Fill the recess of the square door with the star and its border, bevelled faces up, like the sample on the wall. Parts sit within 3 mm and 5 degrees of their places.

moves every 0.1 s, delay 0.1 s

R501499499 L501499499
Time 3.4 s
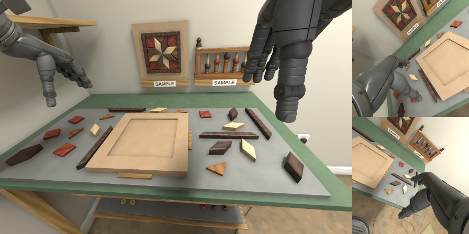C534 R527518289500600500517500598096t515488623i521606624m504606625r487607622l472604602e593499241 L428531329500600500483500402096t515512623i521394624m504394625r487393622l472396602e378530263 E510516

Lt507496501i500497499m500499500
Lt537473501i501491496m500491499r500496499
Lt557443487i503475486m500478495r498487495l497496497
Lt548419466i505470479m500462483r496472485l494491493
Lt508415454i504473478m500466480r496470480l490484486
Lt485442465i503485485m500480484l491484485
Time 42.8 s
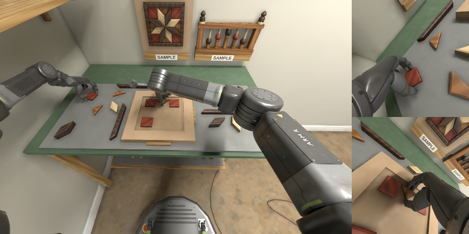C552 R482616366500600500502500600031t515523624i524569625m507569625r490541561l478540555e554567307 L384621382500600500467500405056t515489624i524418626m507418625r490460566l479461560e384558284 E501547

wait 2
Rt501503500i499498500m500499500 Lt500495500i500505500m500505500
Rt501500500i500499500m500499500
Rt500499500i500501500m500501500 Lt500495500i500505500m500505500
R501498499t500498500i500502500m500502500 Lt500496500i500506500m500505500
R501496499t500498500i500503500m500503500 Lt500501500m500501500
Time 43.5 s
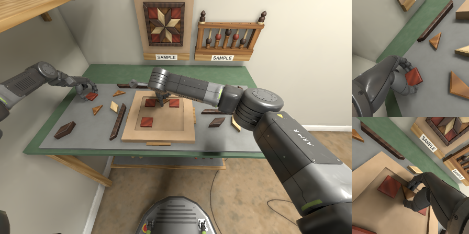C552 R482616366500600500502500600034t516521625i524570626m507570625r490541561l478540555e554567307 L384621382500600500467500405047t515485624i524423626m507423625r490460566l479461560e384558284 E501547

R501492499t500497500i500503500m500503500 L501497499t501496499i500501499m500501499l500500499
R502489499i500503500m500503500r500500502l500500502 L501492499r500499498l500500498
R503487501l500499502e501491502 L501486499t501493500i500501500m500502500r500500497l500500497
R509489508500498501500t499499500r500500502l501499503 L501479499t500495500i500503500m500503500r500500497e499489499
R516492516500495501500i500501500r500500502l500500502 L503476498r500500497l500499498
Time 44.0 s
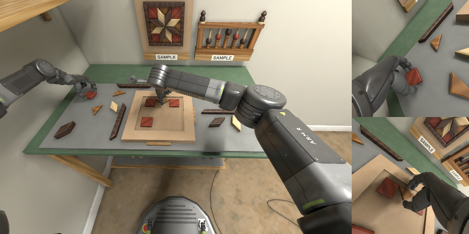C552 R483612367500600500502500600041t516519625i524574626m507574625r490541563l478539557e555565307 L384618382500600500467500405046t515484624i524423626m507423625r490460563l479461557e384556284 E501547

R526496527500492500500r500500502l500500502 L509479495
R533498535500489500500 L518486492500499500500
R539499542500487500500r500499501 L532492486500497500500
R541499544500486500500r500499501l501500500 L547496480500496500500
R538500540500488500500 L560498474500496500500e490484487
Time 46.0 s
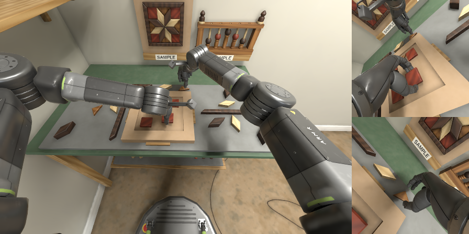C552 R509612398500600500471500596042t515518625i524575626m507575625r490540566l479539559e558563307 L492612336500600500496500400046t515485624i524423625m507423625r490460561l478460556e412542304 E501547

L510502495500499499500
R500498499500499500500 L503500498
hold
hold
R500499498
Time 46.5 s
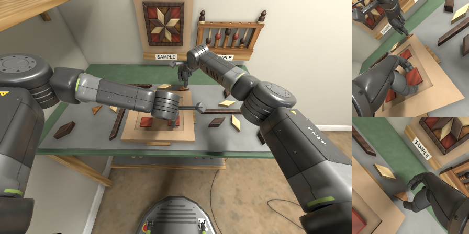C552 R509612398500600500470500595042t515518625i524575626m507575625r490540566l479539559e558563307 L496613334500600500498500400046t515485624i524423625m507423625r490460561l478460556e419544306 E501547

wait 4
L499499499
hold
hold
hold
R500505499t500504500i499498500m500498500 L500502499500500501500
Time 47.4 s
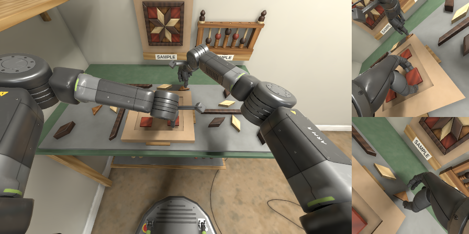C552 R509612398500600500470500595042t515518625i524575626m507575625r490540566l479539559e559563307 L496613334500600500498500400046t515485624i524423625m507423625r490460561l478460556e418544306 E501547

R499511499t500506499i499497499m499497499r500501498l500500498 L500504499500500502500
R499516498500501500500t500501500i500499500m500499500r500500501l500500501 L500505499
R500515499t500499500r500500501l500500501 L500505500
R501513499 L500504499
R500508499 L500502499
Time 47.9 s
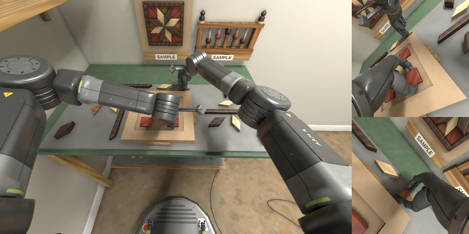C552 R509619398500600500471500596037t515521624i524574626m507573625r490540566l478539560e557566307 L496616334499600500498500400046t515485624i524423625m507423625r490460561l478460556e419545307 E501547

R500503499 L500500499
hold
R500499498
hold
Ri500499500
Rt500505500i500494500m500495500 Lt500498500i500501500m500502500
Lt500501500i500501500m500501500
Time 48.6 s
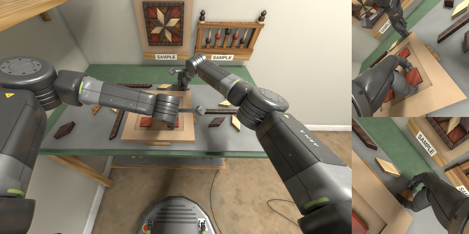C552 R509621398500600500471500596038t515520624i524574626m507573625r490540566l478539560e556567307 L496616334499600500498500400046t515485624i524423625m507423625r490460561l478460556e419546307 E501547

Rt500505500i500494500m500495500 Li500499500m500499500
Rt500505500i500494500m500495500 Lt500501500i500498500m500498500
Ri500494500m500495500 L500498499t500502500i500497500m500497500
Rt500501499i500498499m500499499 L500495499t500503500i500497500m500497500
R501496499t501505499i499498499m500499499r500500498l501500498 L500490499i500496500m500496500r500500502l500500501
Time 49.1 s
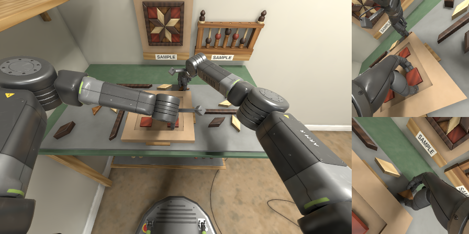C552 R509620398500600500471500596025t515526625i524566626m507566626r490540566l478539560e557567307 L496616334499600500498500400050t515487624i524421626m507421626r490460561l478460556e419546307 E501547

R501491498r500500497 L499487499l500500502
R500482499t501506499i499497500m500498500r500500497l501500497 L493488500500497500500r500500502
R500477499t500505499r500500497e503486502 L483491503500493500500r500500502l500500502e489493495
R499476496500498500500e506487502 L468494507500487500500r500500502e481494492
R499483491500494500500i500496499r500501498l500501498e511493500 L453497510500481500500r500500502e472497489
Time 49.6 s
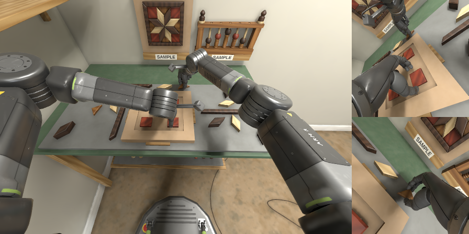C552 R509615398500600500471500596025t515526624i524567626m507566626r490540563l479539557e558564307 L493611335499600500502500400056t515489624i524418626m507418626r490460564l478460558e417543306 E501547

R496490483500488500500 L442499512500477500500l501501501e466499485
R495495473500481500500 L437499514500475500500e465501483
R493498462500473500500 L435499515501474500500e467503482
R493500455500468500500 L436499514501474500500e469501481
R491498452500465501500 L436498514500474500500
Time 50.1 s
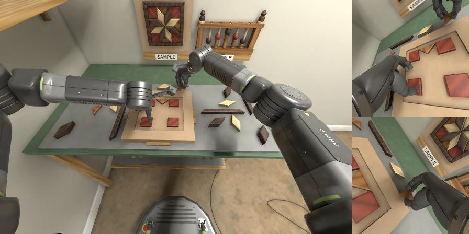C552 R507611388500600500448500585025t515526624i524566626m507566626r490541561l479540555e569564306 L465611342500600500540500408057t515489624i524418626m507418626r490460566l479461559e401542298 E501547

R490499450499464501500 L434499514500474500500
R490499451499464500500 L435499514500474501500
R490499451499464500500 L436499515500474501500e482502485
R491500453499465500500 L435499515500474500500e486500487
R493502457499469500500 L435499515500474500500e487502488
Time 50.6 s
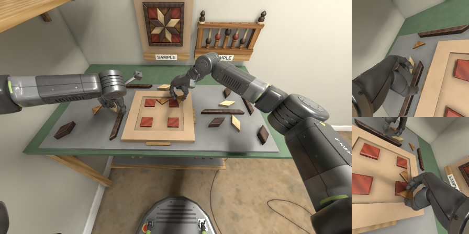C552 R502610364500600501408500540025t515526624i524566626m507566626r490541561l479540555e580569302 L432611350500600500576500435057t515489624i524418626m507418626r490460566l479461559e388544289 E501547

R494501467500476501500 L440498513500476500500e492502492
R496502477499484501500 L446501512500478501500e496504496
R498500488499491501500 L458501509501483501500e498503498
R500501494499496500500 L473503506501489501500e501504502
L486502503500494501500
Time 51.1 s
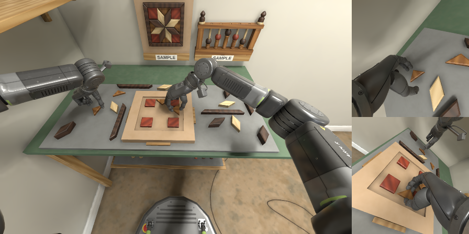C552 R499612350500600500400500504025t515526624i524566626m507566626r490541561l479540555e582572301 L403612357500600500595500470057t515489624i524418626m507418626r490460566l479461559e384545285 E501547

L495500501
R501499499
hold
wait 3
L502498499
hold
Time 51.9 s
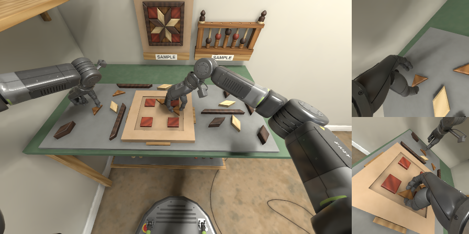C552 R499612349500600500400500503025t515526624i524566626m507566626r490541561l479540555e581572301 L399613357500600499597500475057t515489624i524418626m507418626r490460566l479461559e384545285 E501547

L502498499
hold
hold
R501503499501500500500t501505499i499497499m500497499 Lt500495500i500505500m500505500
R501507499502500500500 L501499499
R500509499502501500500 L501504499t500495500i500505500m500506500
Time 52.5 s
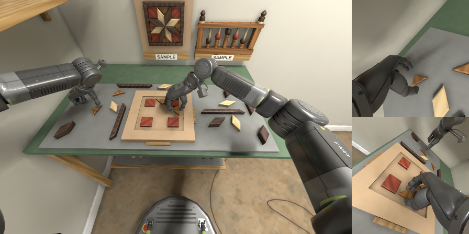C552 R499612349500600500400500503025t515526624i524566626m507566626r490541561l479540555e581573301 L399613357500600500597500475054t515488624i524419626m507419626r490460566l479461559e384545285 E501547

R499507499 L501510499501499500500t500496500i500505500m500505500
R499504499 L501515500t500496500
R500502499 L501515500t500500499i500501500m500501500
L501513499t500496499i499503499m500503499r500500499l500500499
R501500499 L501508499t500499500i500501500m500501500r500500501l500500501
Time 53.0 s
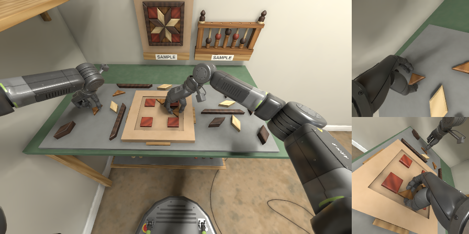C552 R499616349500600502400500504025t515526624i524566626m507566626r490541561l479540555e581574300 L399618358500600500597500476041t515482624i524426626m507426626r490460566l479461559e385548286 E501547

Lt500498500i500502500m500502499r499500500l500501500
L500500499t500497500i500502500r500499498l500500498
Lt500499500i500499500m500499500r500500501l501500500
Li500499500r500500501l500500501
L501498499
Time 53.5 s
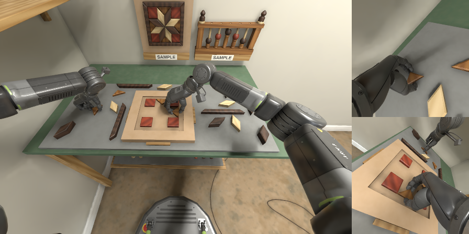C552 R499616349500600502400500504025t515526624i524566626m507566626r490541561l479540555e581575300 L399621358500600500597500476036t515479624i524428625m507428625r490460565l479461558e385549286 E501547

Rt500502500i500499500m500499500 Lt500496500i500505500m500504500
Rt500501500i500501500m500500501
Rt500499500m500501500 Li500505500m500505500
Rt500498500i500502500m500502500 Lt500497500i500505500m500505500
R501497499t500498500i500502500m500503500 Li500505500m500505500
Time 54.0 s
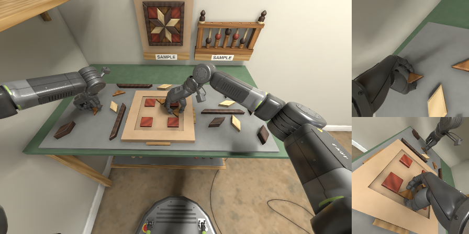C552 R499616349500600502400500504027t515525625i524567626m507567626r490541561l479540555e581574300 L399621358500600500597500476028t515475624i524433625m507432625r490460566l478461560e385549286 E501547

R501494499t500497500i500503500m500503500 Lt500502500i500503500m499500500
R501491499t500496500i500506500m500505500r500500502l500500502 L501495499t500497499i499501499m500501499r500500499l501500499
R502488499t500497500i500504500r500499503 L501490499t500495499r500500497l501500498
R506488500500504500500t500499500r500499503 L501483499m500502500l501500497
R513491500500509500500r500500502l500500502 L501478498r500500497
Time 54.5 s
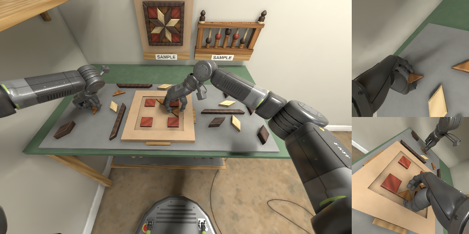C552 R499612349500600502400500504037t515521625i524573626m507573626r490540563l478540557e582573301 L399618358500600500597500476026t515475624i523434625m507433625r490460564l479461558e385549286 E501547

R523495500500517500500m500500499r500500502e525495491 L505477497500502500500i500502500l500499498e499489498
R533497501500525500500r500500502e534495485 L512482496500505500500m500502499r500499498
R540498502500531501500l500499501e539495481 L524489492500511500500l500499499
R543499502500533501500 L538495487500518500500
R544500501499534501500 L552498483500524500500
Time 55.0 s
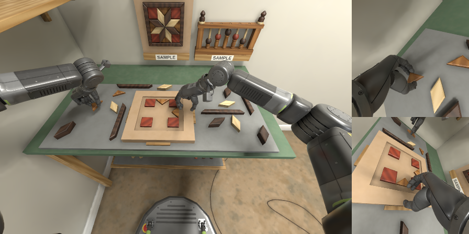C552 R513611350500600502409499541037t515521625i524573626m507573625r490540566l478540559e595571295 L405611356500600500594500466025t515474624i524434625m506434625r490459561l479460555e383544284 E501547

R545499502499535500500 L562499481500529500500e504497504
R545499502500535500500 L567499479500531500500e508496508
R545499502500535500500 L568499478500531500500e513496512
R545499502499536501500 L569499477499531500500e516497515
R544499502499536501500 L569499478499532499500e518498516
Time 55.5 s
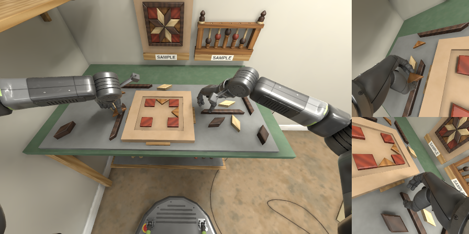C552 R535611352500600501449499586037t515521625i524573626m507573625r490540566l478539559e610570284 L437611346499600501565501424025t515475624i524435625m506434625r490459561l479460555e386543287 E501547

R541501502499533500500 L567499478500532499500e521498517
R537501502500530499500 L568499478500532499500e525498519
R529502501500523499500 L563500479500530500500e526499519
R519502500500516500500 L557501481500527499500e526501517
R510501500500508500500 L544502485500521499500e521502513
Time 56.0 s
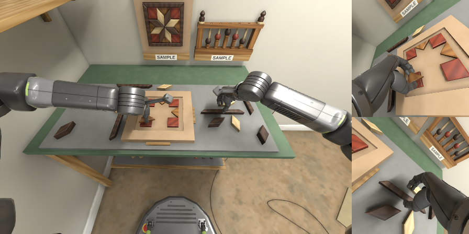C552 R554612353500600500497500600037t515521625i524573626m507573625r490540566l478539559e615569278 L470611335499600500516500401025t515475624i524435625m506434625r490459561l479460555e397542296 E501547

L529503490500514499500e515502509
R500499499 L515502494500507499500
R499499499500500500500 L505500497500503500500
hold
R499499499
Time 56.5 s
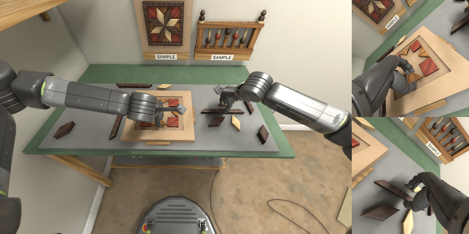C552 R555612353500600500502500600037t515521625i524573626m507573625r490540566l478539559e616569277 L481612331500600500498500400025t515475624i524435625m506434625r490459561l479460555e404542300 E501547

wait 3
R498499499 L498500500
hold
R498499499
L499499499
hold
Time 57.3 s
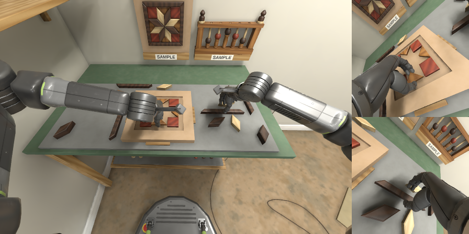C552 R555612353500600500502500600037t515521625i524573626m507573625r490540566l478539559e616569277 L481612332500600500498500400025t515475624i524435625m506434625r490459561l479460555e404542300 E501547

hold
R500503499t500505500i499495500m500495500 L499503499
R500508499t500506499i499496499m500498500r500500499l501500500 L499507499501501500500
R500512499t500503500i500497500r499500500 L499509500
R499512499t500501500i500499500m500499500r499500500 L500507501
R499510499t500503500i500498500m500498500r500500499l500500499 L500504501
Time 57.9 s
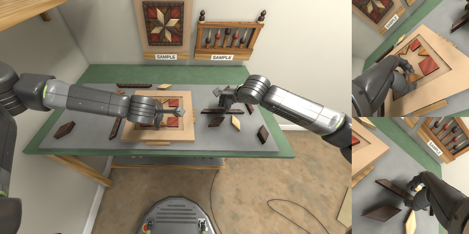C552 R555615353500600500502500600029t515525624i523569625m507571625r490540566l479539559e616571277 L480615332500600501498501400025t515475624i524435625m506434625r490459561l479460555e404544300 E501547

R499507499t500501500i500499500m500499500r501500500l500500501 L500502500
R500502499m500499500l500500501
R500500499t500499500r500500501 L499500499
hold
hold
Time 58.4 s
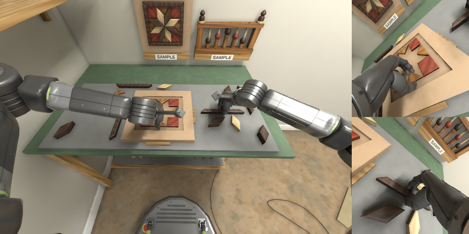C552 R555619353500600500502500600027t515526624i524568626m507569625r490540566l479539560e615572277 L481616332500600501498501400025t515475624i524435625m506434625r490459561l479460555e404545301 E501547

Rt500505500i500494500m500495500 Lt500498500i500501500m500501500
Lt500501500i500501500m500501500
Rt500505500i500494500m500495500 Li500499500m500499500
Rt500504500i500494500m500495500 Lt500502500i500498500m500498500
Rt500499500i500499500m500495500 L499496499t500502500i500497500m500497500
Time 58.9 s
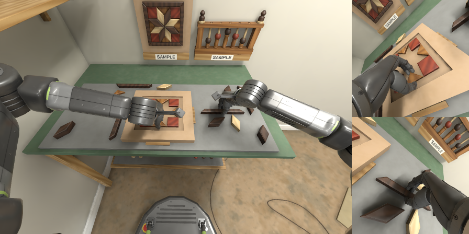C552 R555619353500600500502500600018t515530625i524563626m507564625r490540566l478539560e615572277 L481616332500600501498501400027t515476624i524434625m506433625r490459561l479460555e404545301 E501547

R499498499t500502499i500497499m500499500 L499492499t500503500i500497500m500497500
R499493499t501507498i499496499m499499499r500500499l500500499 L499488500t500502500i500495500m500496500r500500502l500500502
R499486499t501513497i499494498m499498498r500500497l501500497 L497486501
R500477499m500496498 L490488508500498500500r500500502
R498474499i499494498r500500497l501501497 L482492515500496500500m500499500r500500502l500500502
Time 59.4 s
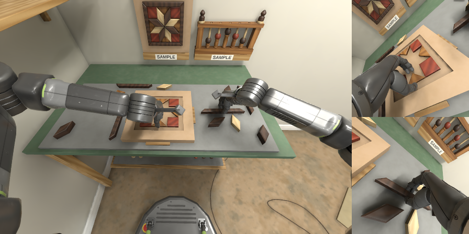C552 R555617353500600500502500600016t515531624i524561626m506562625r490540565l479539559e615571277 L480612333500600501498501400035t515478624i524428625m506428625r490459563l478460557e403543300 E501547

R493478497m500495498r500500497 L470496526500493499500r500500502e483496489
R485485494r500500497l500500498 L461498534500492499500e479497486
R471492489r500500497l500500498 L453499541500491500500r500501501l500501501e480499486
R458496485 L451499542500490500500e482502487
R447499481r500501497l500501498 L450499543500490500500e487501490
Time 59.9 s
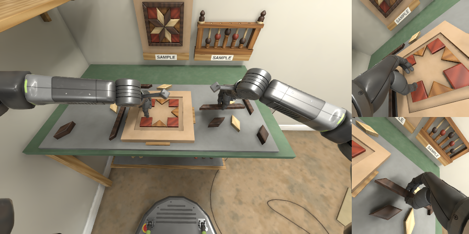C552 R549608351500600500502500600015t515531624i524561626m507562625r490540560l479540555e614569280 L465611347500600500509500400036t515479624i524428625m506427625r490459565l478460559e395542295 E501547

R442499479 L451499543500490500500l501500500
R438499476e458507531 L451499543501490500500
R438499476t502511497r500501499l500501498e454506530 L452499543501490500500
R438499477e449505528 L452498543501489500500
R438499477e445506525 L453498542501490500500
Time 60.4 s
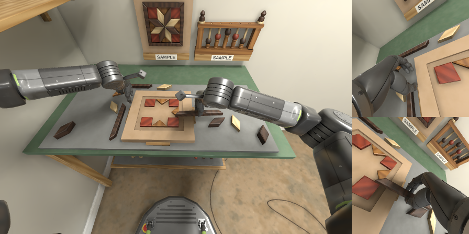C552 R521608341500600500502500600015t515531624i524561626m507562625r490541557l478541552e596573294 L441611369500600500526500403036t515479624i524427625m506427625r490460566l479461559e391543291 E501547

R440499477r499501499e443505521 L458500537501491500500
R440499477e441502518 L463502533500492501500
R446500479e447492515 L475502524500494501500
R455502482e455490510 L486501514501497500500
R468503487 L495500505
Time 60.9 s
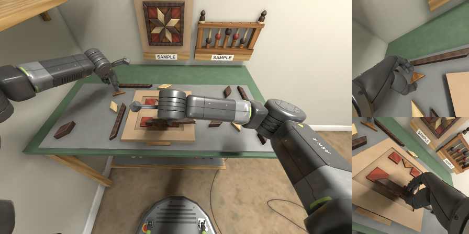C552 R490608330500600500502500600015t515531624i524561626m506562625r490542556l478542551e569573304 L421612387500600499540499408036t515479624i524427625m506427625r490460566l479461559e396546295 E501547

R481502491 L499499500501499501500
R492501495 L501499499
hold
L502498499500500500500
hold
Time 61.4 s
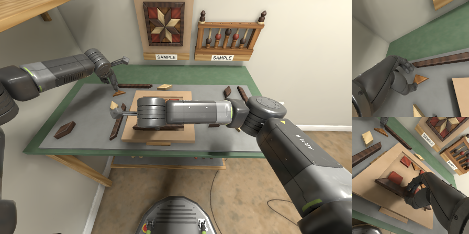C552 R481610326500600500502500600015t515531624i524561626m506562625r490542556l478542551e559573305 L419613389500600500542500409036t515479624i524427625m506427625r490460566l479461559e396547296 E501547

hold
L500498499
R501499499
R502499499
R503499499
hold
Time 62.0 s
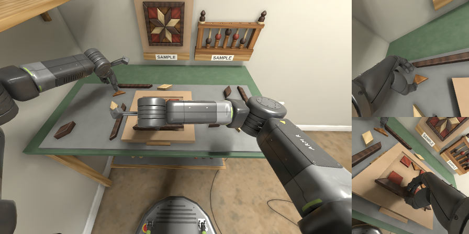C552 R481610326500600500502500600015t515531624i524561626m506562625r490542556l478542551e559573305 L419613389500600500542500409036t515479624i524427625m506427625r490460566l479461559e396547296 E501547

hold
hold
R501500499501502501500 L502504499
R501500499501504501500 L503510499
R501502499501503501500 L503516499
R501503500 L501516499
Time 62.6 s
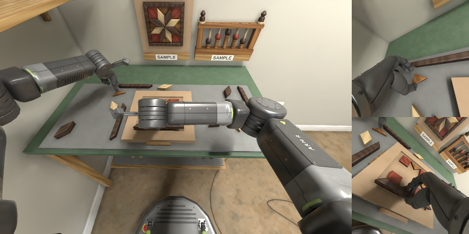C552 R481610326499600501504499600015t515531624i524561626m506562625r490542556l478542551e559573305 L419615389500600500542500409036t515479624i524427625m506427625r490460566l479461559e397548296 E501547

R501505499 L501514499
R501505499 L501508499
R501504499 L501503499
R501502499
hold
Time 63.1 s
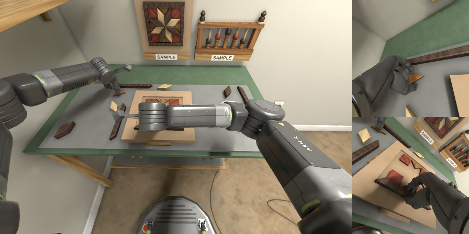C552 R481613326499600501505499600015t515531624i524561626m506562625r490542556l478542551e559575305 L419621389500600500542500409036t515479624i524427625m506427625r490460566l479461559e397551296 E501547

R501500499
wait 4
L502498499
hold
L502498499
hold
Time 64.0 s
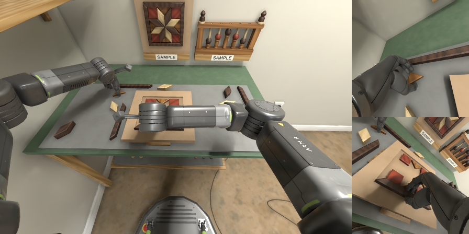C552 R481613326499600502505499600015t515531624i524561626m506562625r490542556l478542551e559575305 L420621389500600500542500409036t515479624i524427625m506427625r490460566l479461559e398551297 E501547

hold
Rt501505499i499497499m500498499 Lt500496500i500505500m500505500
Rt500501500i500499500m500499500
Rt500499500i500501500m500501500 Lt500496500i500506500m500505500
R501499499t500499500i500502500m500502500 Lt500497501i500506500m500505500
R501497499t500499500i500503500m500503500 Lt500497501i500506500m500505500
R501494499t500498500i500504500m500503500 L501497499t500499500i500501500m500501500
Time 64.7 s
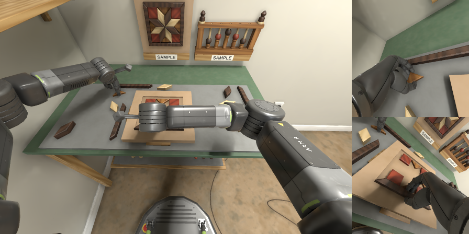C552 R481613326499600501505499600018t515529625i524561626m507563625r490542556l478542551e559575305 L420621389500600500542500409026t515475624i524434626m506433626r490460566l479461559e398551297 E501547

R501490500t500496500i500507500m500504500r500500503l501498502e500490503 L501493498t500496498i499501499m500501499r500499498l500500499
R504488501500501500500i500505500r500499504l501498503e502484504 L501487498r500500497l500500497
R514490505500505500500t501499500i500502500r501497504l500498506e509482504 L501479499t501493499i499504499m500504499r500500497
R525494509500510500500r500499505e517480504 L502476499500501500500r500500497l500500498
R541497517500516500500r500500504e527482501 L504479496500504500500l500499498
